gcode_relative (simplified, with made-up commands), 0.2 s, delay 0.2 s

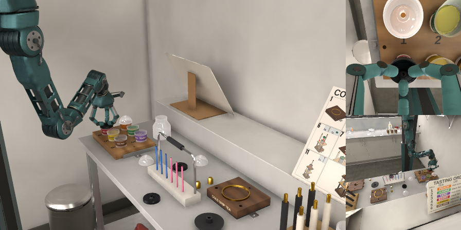R 300 344 73, 4 2 -100, -14 -99 -2, 21, tips 0 -19 136, 16 9 136, -17 10 136. Base. Camera 368 -1299 736, 13 92 -36, 99 -15 -3

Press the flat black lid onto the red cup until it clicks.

G91 G1 X-0.2 Y-0.1 Z-1.9 A-0.4 B0.4 C0.0 S20.5
